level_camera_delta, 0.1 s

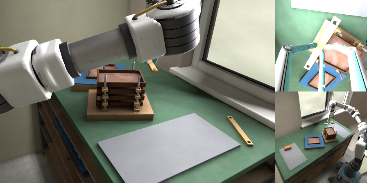R 65 280 838, 1 100 0, -99 1 -15, 18, tips 0 -19 200, 9 10 198, -11 10 198. Base. Camera 1290, 4 44 90, 100 -8 0

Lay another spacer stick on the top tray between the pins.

R477500513500501501485t500510497i496493498m504494498 B500500500
